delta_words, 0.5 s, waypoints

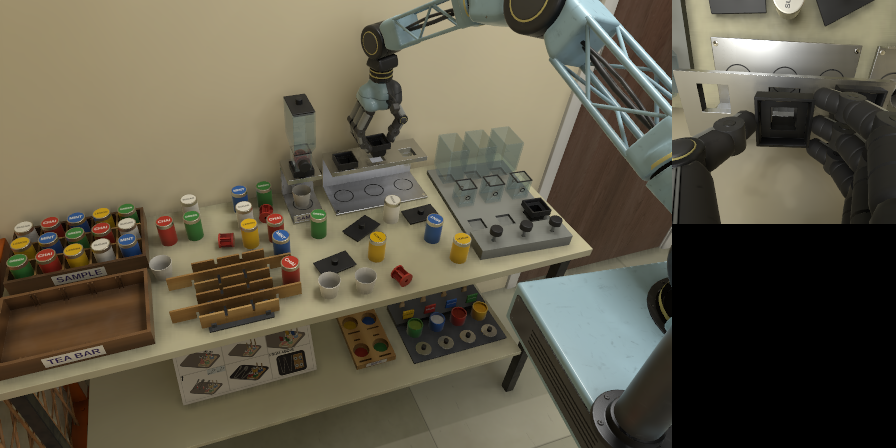R 124 771 1232, 2 100 0, -95 2 -30, 53, tips 0 -39 176, 30 37 178, 0 37 178, -30 37 178. Base. Camera 962, 1 66 75, 100 -1 0

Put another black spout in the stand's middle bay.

R right 1 down 7 cw 1 tipleft 1 close 15t500511498i500494499m500494499r500494499 B500500500
